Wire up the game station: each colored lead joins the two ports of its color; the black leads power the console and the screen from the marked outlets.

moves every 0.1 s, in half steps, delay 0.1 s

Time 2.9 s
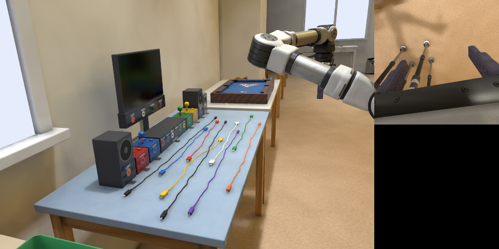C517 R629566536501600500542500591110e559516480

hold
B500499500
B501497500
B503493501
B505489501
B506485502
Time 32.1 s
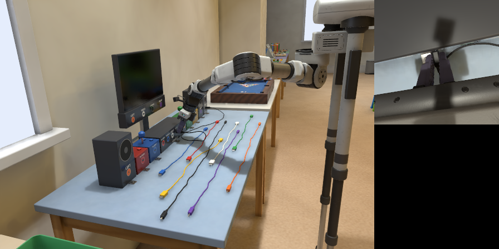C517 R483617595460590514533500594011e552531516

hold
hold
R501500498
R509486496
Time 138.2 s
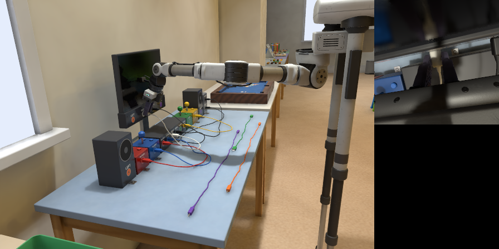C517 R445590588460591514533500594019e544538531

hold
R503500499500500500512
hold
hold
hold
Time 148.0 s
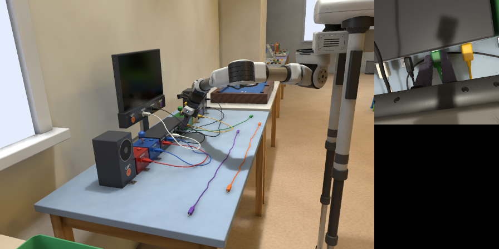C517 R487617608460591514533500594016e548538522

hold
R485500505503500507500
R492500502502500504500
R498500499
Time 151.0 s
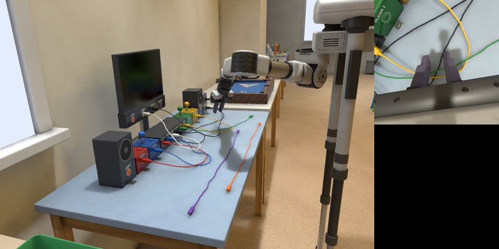C517 R536602631480590538589500546025e549529521

R575498562500540500500e477504554
R575498562500538500500e476508558
R575500562500538500500e478508564
R575500562500538500500e479510569
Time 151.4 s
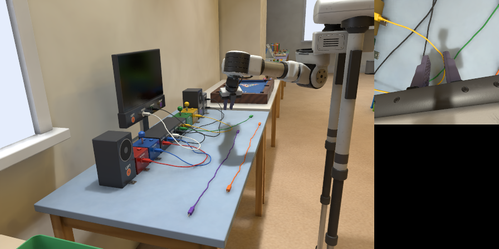C517 R551602644491591542598501519025e545530533

R577500563501538498500e481510570
R575502562501538498500
R574508563500540500500
R572512562500540500500
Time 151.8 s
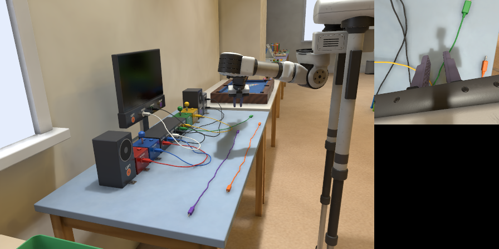C517 R567602657503591542600500492025e541532547

R570522561500538500500e492524586
R563532559500536500500e495526581
R551540552500534500500e499532572
R538544542500528500500e502536559
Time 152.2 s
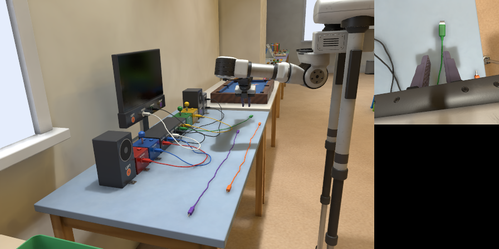C517 R581607670515591540594500465025e539537565

R526538527500520500500e501532538
R514528515500514500500e502522524
R505514508500508500500e502510513
R501504503e501502505
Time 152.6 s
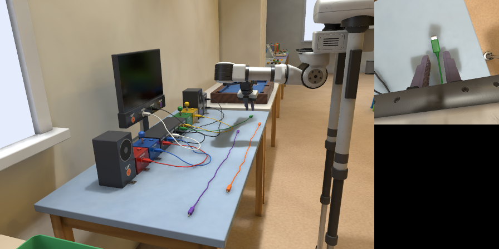C517 R587615676521591536587500450025e539543574

Re499498497
hold
hold
hold
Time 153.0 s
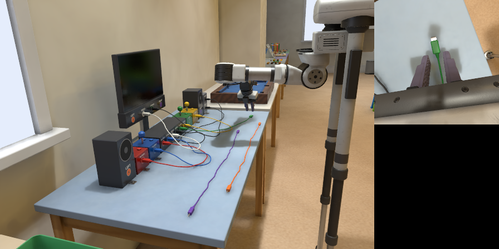C517 R587615677521591536586500449025e539544575

R505516508
R509534517500498500500
R510544522
R509544520
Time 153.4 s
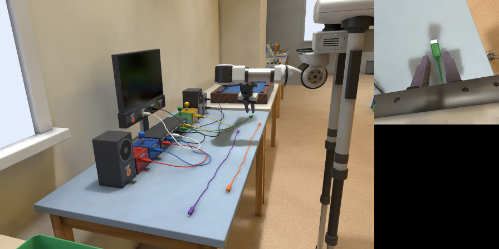C517 R588620679521591536586500449025e539546577

R509536517e504514521
R507528511
R503514507
hold
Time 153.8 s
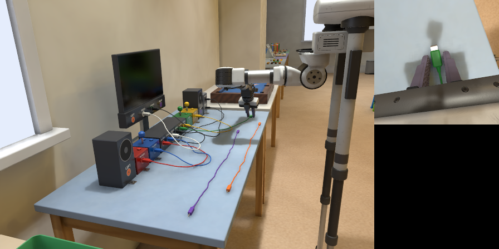C517 R590626682521591536586500450025e540550582

hold
R502502501500500500475
hold
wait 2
R499502502
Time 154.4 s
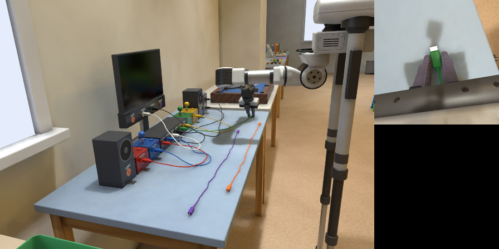C517 R590626682521591536586500449017e540550582

hold
R497500501
R496486500502496501500
R490468497502492501500
R485454491500484500500
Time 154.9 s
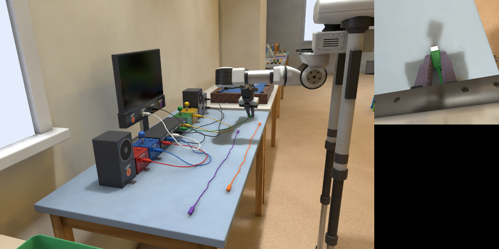C517 R590625682520591537587501451016e540549582

R476448486498474499500
R461450476500466500500e494458456
R447454468500462500500e494460448
R438466460500460500500e495466439
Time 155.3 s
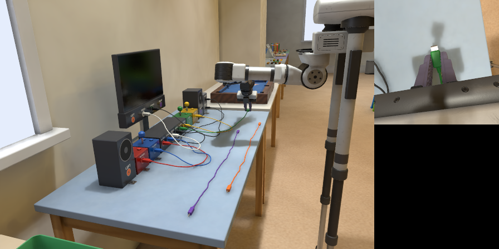C517 R583614678513591540595501469016e539543576

R433478460500460500500e497474440
R431488456500460500500e500480442
R429494455500460500500e500488442
R429498455500458500500e503488445
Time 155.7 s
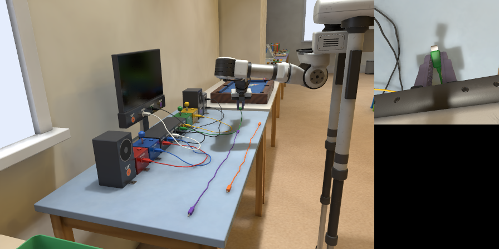C517 R569610669501591542600500498016e539537563

R431500456500458500500
R431502456500460500500
R429500455500460500500
R429500455500460500500e507490457
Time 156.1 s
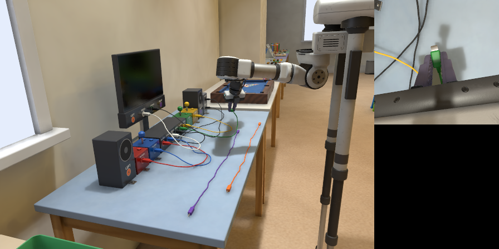C517 R555610660489590541596500527016e539536552

R429500455500460500500
R428500457500458500500
R429500455498458499500
R429500455497460501500e506494471
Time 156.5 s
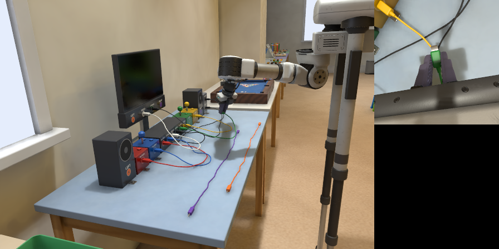C517 R540610651477591536584500554016e541535544

R430500458499460502500e506494475
R427504458500460500500e505496480
R428508461500460500500
R426514464500458500500
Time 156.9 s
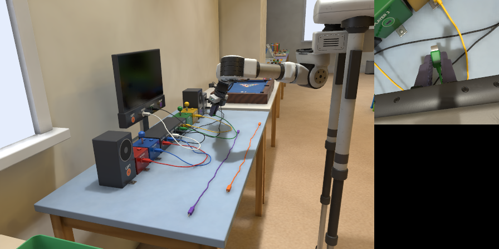C517 R525611642468591528565500576016e542534539

R427518470500460500500
R434526481500464500500e494514517
R448528494499468502500
R463526503499476502500
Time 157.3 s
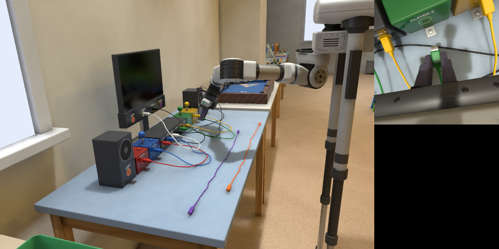C517 R511615636462591518542500591016e542537539

R476520504502484501500
R489510503
R497502501500498500500
hold
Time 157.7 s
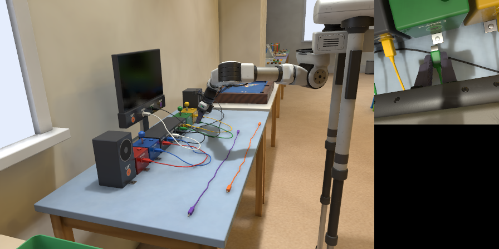C517 R507618637460591514533500594016e540540543

hold
R488498512
R479496520
R473496521
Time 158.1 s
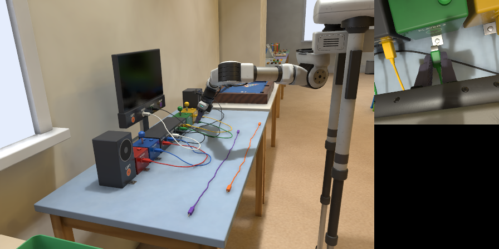C517 R505618638460591514533500594016e540540544

R476496513
R480496509
R481498507e499494509
R481500507e499494509
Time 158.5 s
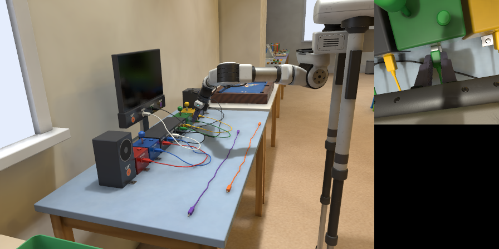C517 R501618641461591514533500594016e539541547

R479500508502500504500
R475498511503500507500
R469498512
hold
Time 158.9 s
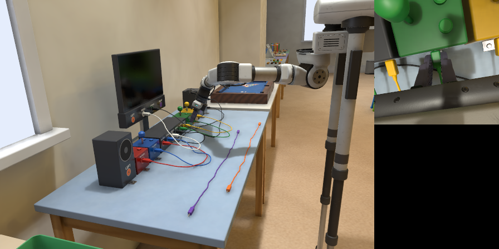C517 R499618641461591513532500595016e539541549

hold
R484498507
R491498504502500504500
R498498503
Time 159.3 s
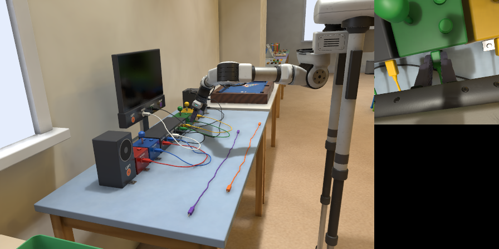C517 R499618641461591513533501595016e539541549

R502498501502500501500
R504498500
hold
hold
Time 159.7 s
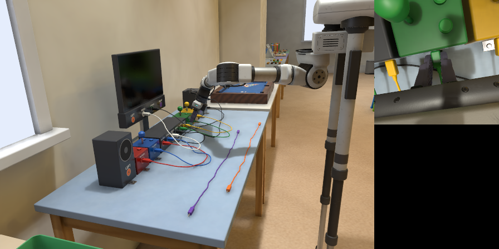C517 R499618641460591514533500595016e539541548

R503498499500500500512
hold
hold
R504498500
R503498499
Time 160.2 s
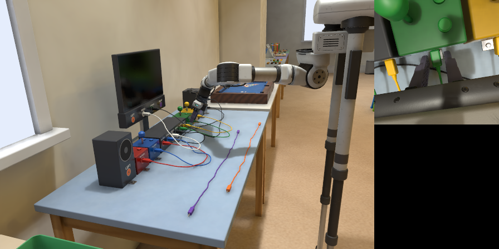C517 R499617641460591514533500595028e539541548

R512486496
R522472490500502500493
R533466485500512500500e509472470
R538470479500524500500e513470456
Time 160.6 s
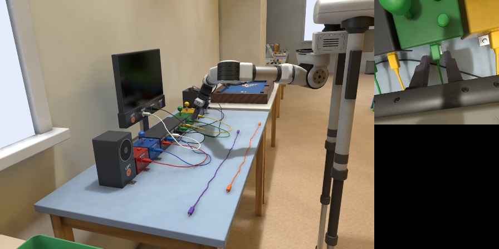C517 R502614640460591514534500594028e540539546

R545474476500534500500
R553480471498540499500
R556486469498542499500
R556490466500542500500e525488436
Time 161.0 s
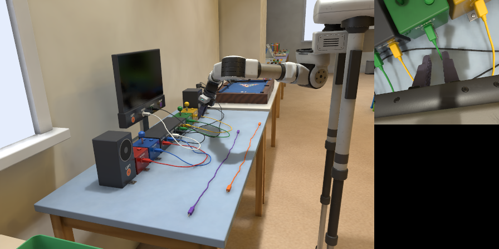C517 R512608635465591523556501583021e543534536

R556492466501540498500e527488437
R557496464501540498500e528494438
R557498464500540500500e529498440
R557500464500540500500e530498446
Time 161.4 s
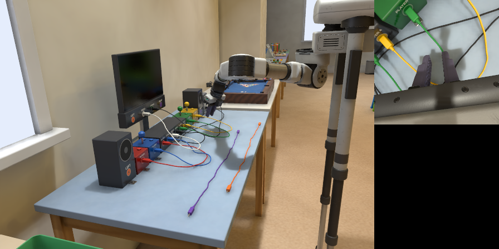C517 R524607628473591533578500563021e548532523

R557498464498540499500e530496450
R557500464498542499500e532498447
R555502463500542500500e532502454
R555506463500542500500e533506452
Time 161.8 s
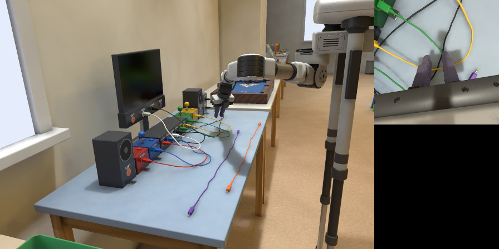C517 R536607620484591539593500538021e554532512

R556508466500540500500e531508456
R556512466501540498500e531512460
R554516465499540497500
R553522467498540499500
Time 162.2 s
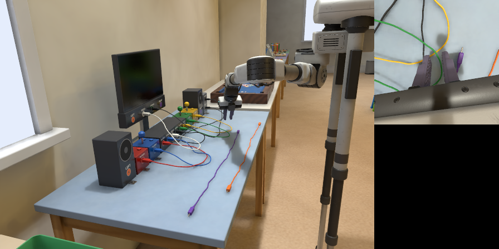C517 R547609613496590542600500510021e561533502

R545526471500538500500
R538526476500534500500
R525522482500524500500
R517516487500516500500
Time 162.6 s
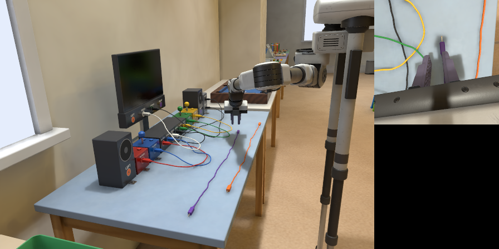C517 R556614607507591542599500484021e566538497

R509510494
hold
hold
hold
R502514508498504499500
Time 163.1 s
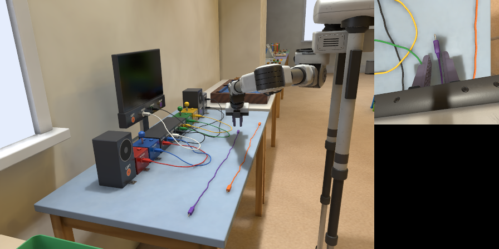C517 R558615606509590542598500479021e567540495

R504532516498506499500e476510520
R505542522500506500500
R504540521
R506534518500502500500
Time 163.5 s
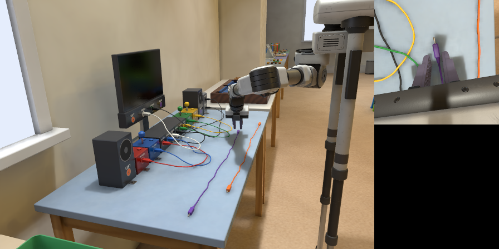C517 R558621609510591541597500476021e563542499

R504526512500502500500
R501514505
hold
R500500500
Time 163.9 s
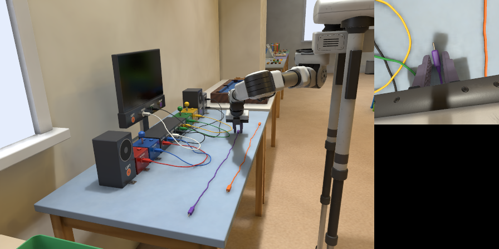C517 R559626612511591541597500475021e560546502

R500500500500500500479
hold
hold
hold
R499498502
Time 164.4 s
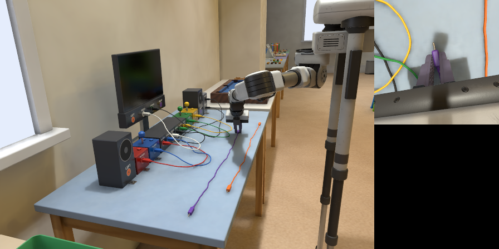C517 R559626612511591541597500475011e560546502

R500484504500496500500
R497466510500492500500
R493452519500484500500e494470510
R488446532500474500500
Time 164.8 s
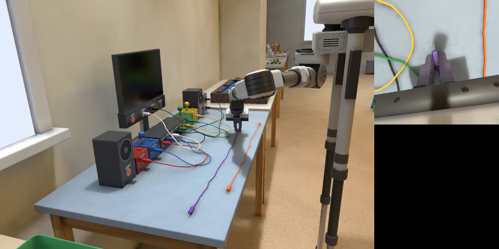C517 R559623612510591541597500478011e560545502

R483448551500466500500
R477456565500460500500
R473468575500460500500
R472480581502458501500
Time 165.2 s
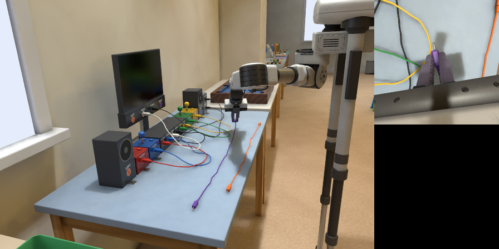C517 R555613622500591542600500500011e555539510

R471490583502458501500e453496593
R473496584502458501500e456496595
R473498584500458500500
R473500584500458500500
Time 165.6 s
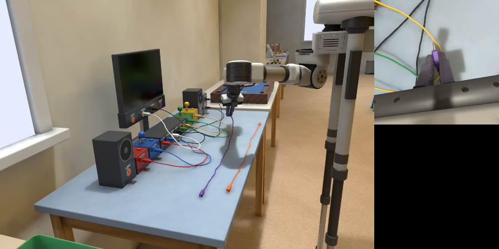C517 R549610639488591540596500529011e545538528

R473498584500460500500
R471498583502460501500
R471500583502458501500e487504607
R471502583500458500500e493504608
